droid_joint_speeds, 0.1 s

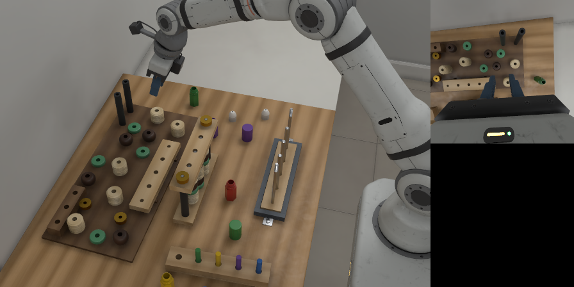R joints 19 39 80 8 45 -24, 712 -202 182, 29 0 -96, 0 -100 0, 30. Torso joints 509. Base. Camera 274 777 1082, 19 -66 -72, -96 -27 -1

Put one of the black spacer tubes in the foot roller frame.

[-0.09, 0.66, -1.15, -0.09, 0.48, 0.19, 0.73, 0.000, 0.000, 0.000, 0.00]
